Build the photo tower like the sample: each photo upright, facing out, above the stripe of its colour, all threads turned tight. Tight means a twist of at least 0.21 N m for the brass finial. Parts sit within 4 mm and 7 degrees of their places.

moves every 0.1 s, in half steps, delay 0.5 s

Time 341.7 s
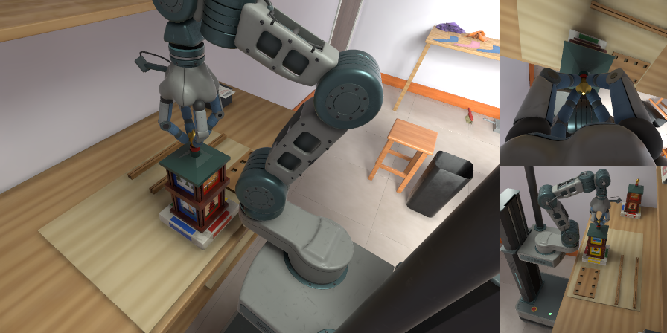C543 R478588366500600500598500519021t500480656i520500657m500520657r480500657e541546342

hold
hold
hold
R500496500
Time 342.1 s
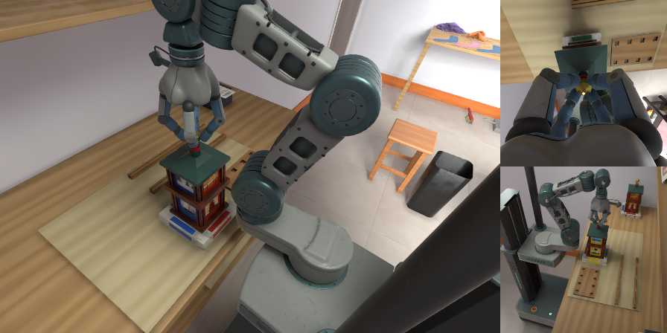C543 R478588366500600500600500508021t500480656i520500657m500520657r480500657e541546340

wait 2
R500496500500498500500t500508496i485500492m500485492r515500492
R500496500500496500500t500499500i499500500m500499500r499500500
Rt500498500i502500500m500502500r498500500
R500498500501490502500t500496500i504500500m500504500r496500500
R500498500500456500500
R500500500500420500500t500498500e511498534
R501500502500400500500i502500500m500502500r498500500
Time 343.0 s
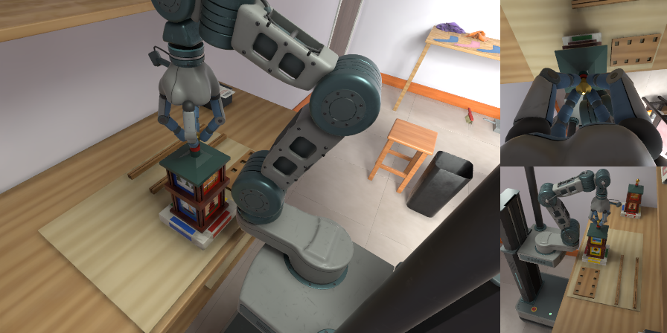C543 R478588366500600500600500509023t500479656i521500657m500521657r479500657e541546341

R503500501500394500500t500499501i502500500m500502500r498500500
R500500500500392500500i502500500
R500500500500390500500t500498501
R500500500500390500500
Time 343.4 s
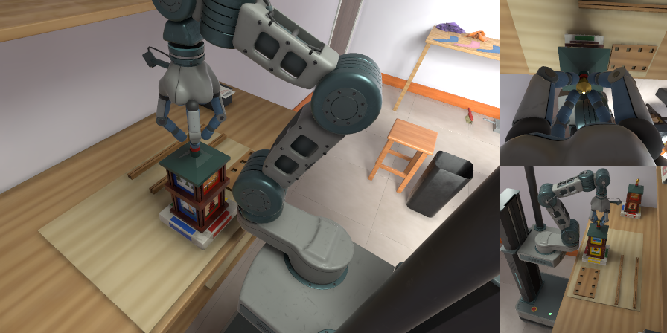C543 R477587366500600500592500539030t500475656i524500657m500525657r475500657e542546344

R500500500498392501500
R500500500497392499500
R500500500500392500500e505494535
R500500500500390500500
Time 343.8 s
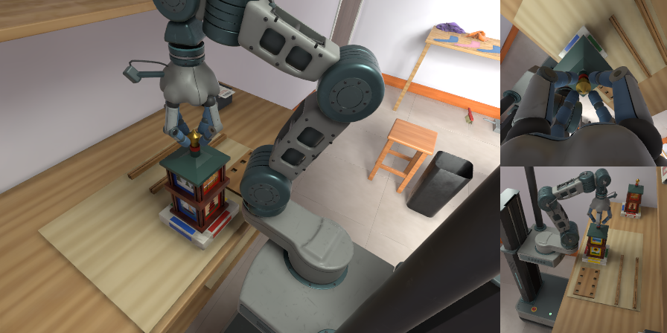C543 R478587366500600501528499596034t500474657i526500657m500526657r473500657e544545351

R500500500500390500500
R500500500500392500500
R500500500500392500500
R500500500500392500500
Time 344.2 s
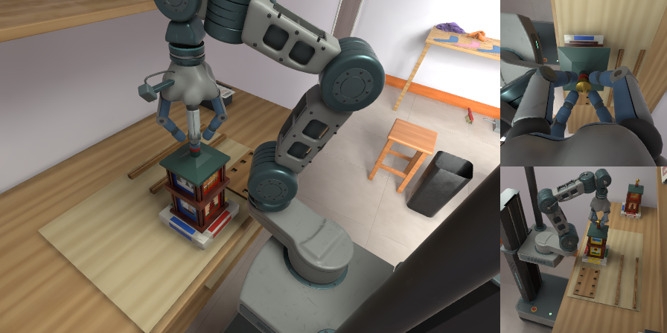C543 R478587366500600500452500588034t500473657i527500657m500526657r473500657e546544358

R500500500500392500500
R500500500500390500500
R500500500500390500500
R500500500500392500500
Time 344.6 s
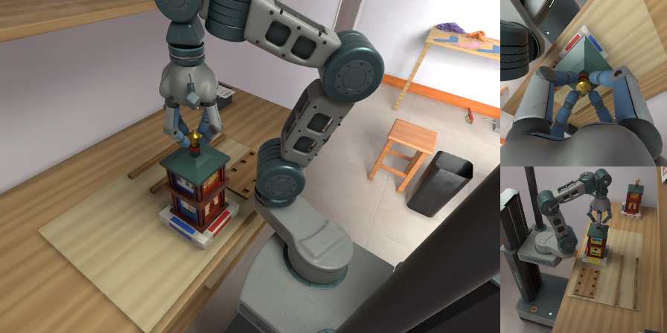C543 R478587366500600500407500536034t500473657i527500657m500526657r473500657e547543362

R500498500500392500500
R500500500500392500500
R500500500500390500500
R500500500500390500500
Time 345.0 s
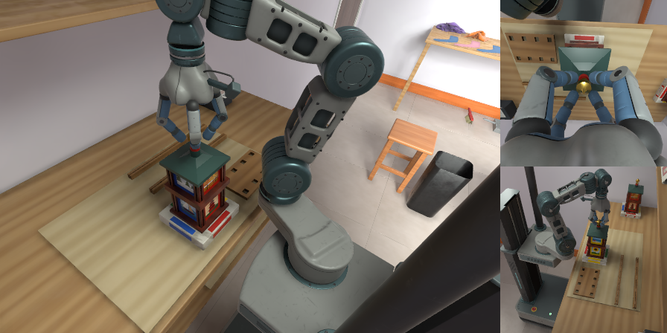C543 R478587366500600500409500459034t500473657i527500657m500526657r473500657e547543365

R500500500500392500500
R500500500500392500500
R500500500500390500500
R500500500500390500500
